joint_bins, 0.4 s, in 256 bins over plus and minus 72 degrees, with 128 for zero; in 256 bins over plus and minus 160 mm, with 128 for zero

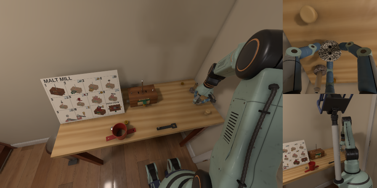R joints 33 28 100 8 44 -93, 400 -277 863, 0 0 -100, 59 81 0, 50, tips 0 -33 146, 28 16 146, -29 16 146. Torso joints 215. Base. Camera 50 195 1458, 62 -12 -77, -19 -98 0

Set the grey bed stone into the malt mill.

109 113 129 122 139 149 63 128 128 128 128 128 128 128 128 128 128 128 128 128
